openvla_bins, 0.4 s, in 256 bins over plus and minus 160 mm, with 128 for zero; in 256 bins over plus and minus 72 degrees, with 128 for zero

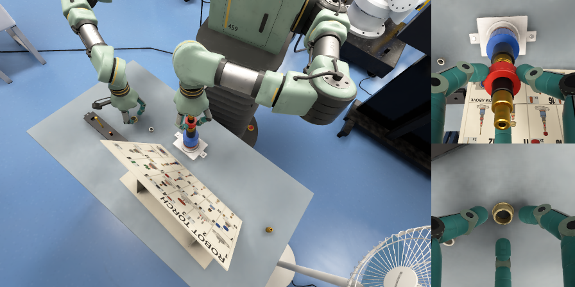R -329 -112 791, -12 42 90, -2 -91 42, 38, tips 0 -27 146, 23 14 147, -24 14 146. L -78 -72 637, -12 42 90, 98 21 3, 32, tips 0 24 146, 22 -13 146, -20 -12 146. Base. Camera 744, 12 -42 -90

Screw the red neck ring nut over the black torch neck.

128 128 128 128 128 128 69 128 128 128 128 128 128 128 128 128 127 131 135 128 128 128 31 128 128 128 128 128 128 128 128 128 128 128 128
